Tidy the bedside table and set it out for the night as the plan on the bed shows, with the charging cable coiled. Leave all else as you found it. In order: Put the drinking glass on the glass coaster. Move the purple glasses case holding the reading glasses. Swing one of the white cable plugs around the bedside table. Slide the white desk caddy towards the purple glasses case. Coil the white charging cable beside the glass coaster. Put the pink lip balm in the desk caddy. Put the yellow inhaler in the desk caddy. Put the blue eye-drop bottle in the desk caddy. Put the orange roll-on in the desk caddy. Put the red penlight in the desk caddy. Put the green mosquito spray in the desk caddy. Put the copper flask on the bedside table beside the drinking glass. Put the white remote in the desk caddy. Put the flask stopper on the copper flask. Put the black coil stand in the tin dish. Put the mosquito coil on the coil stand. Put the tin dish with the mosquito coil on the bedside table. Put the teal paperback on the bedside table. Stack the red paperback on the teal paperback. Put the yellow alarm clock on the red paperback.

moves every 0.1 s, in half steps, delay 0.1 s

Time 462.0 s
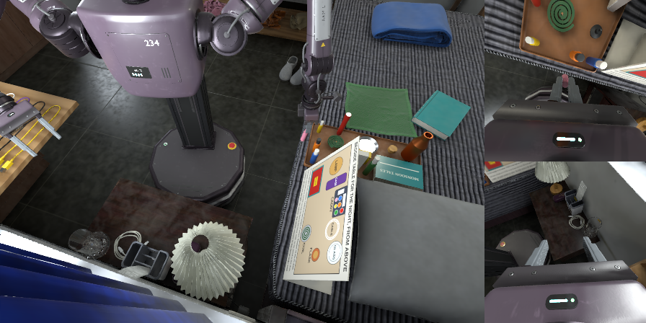C559 R351658356557571458441500419070e318590460 L558704407508599488492489401011e545565441

L391558442477520524500
L395558433478524520500e551582471
L400554428479530513500
L399546426479536507500
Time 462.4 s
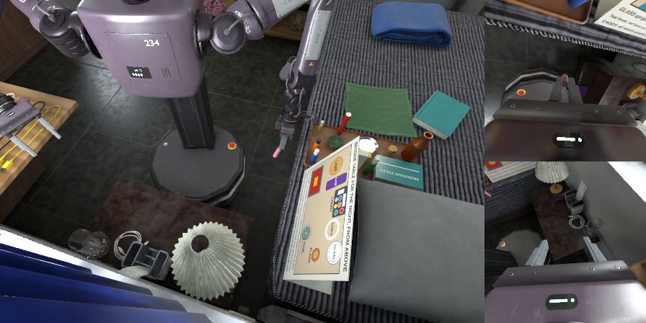C559 R351658356557571458441500419070e318590460 L533716394487595472481470406011e555579437

L396538427478542503500
L390526428477552497500
L385516433476558496500
L382504440478562493500
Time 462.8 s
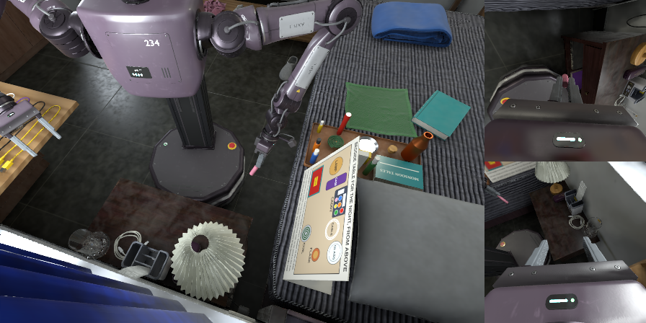C559 R351658356557571458441500419070e318590460 L510725378473589464453455424011e563598421

L379492443475568492500
L378484448476572494500
L378478448476572494500
L380474447476574494500e479548415
